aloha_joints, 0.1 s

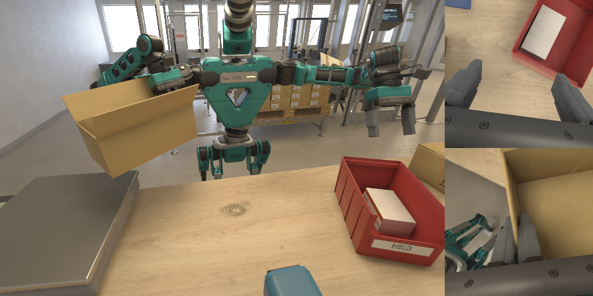R joints 54 76 -17 136 -74 96 24, 327 -247 233, 33 31 -89, 59 -81 -6, 8. L joints 81 65 -62 104 -105 85 30, 528 331 194, 49 -4 -87, -9 -100 -1, 92. Torso joints 220. Camera 990 -219 443, -87 14 -47, 17 99 -2
[1.409, 1.131, -1.078, 1.807, -1.837, 1.483, 0.532, 0.98, 0.945, 1.332, -0.292, 2.378, -1.296, 1.668, 0.412, 0.08, 0.220]

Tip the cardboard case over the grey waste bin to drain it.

[1.410, 1.132, -1.078, 1.808, -1.836, 1.485, 0.532, 0.98, 0.954, 1.522, -0.178, 2.382, -1.117, 1.640, 0.490, 0.00, 0.219]
